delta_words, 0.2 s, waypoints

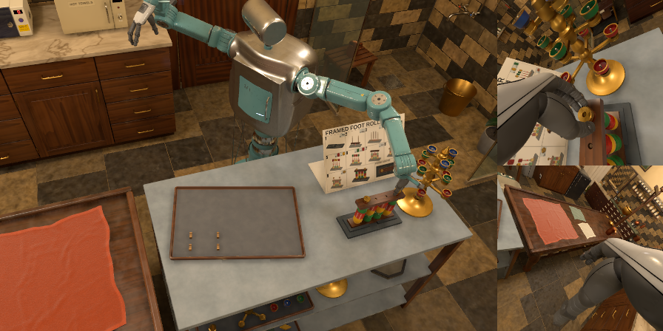R -362 966 1536, 0 100 0, -65 0 -76, 96, tips 15 -12 123, 21 106 124, 4 106 125. L 695 1287 1042, -9 99 -12, -60 -15 -79, 30, tips 15 -24 124, 24 -69 125, 6 -69 126. Base. Camera 2281, 5 75 66, 100 -7 0

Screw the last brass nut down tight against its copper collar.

R right 0 L right 0 tipaway 0 close 9t500495500i500505500m500506500 B500500500
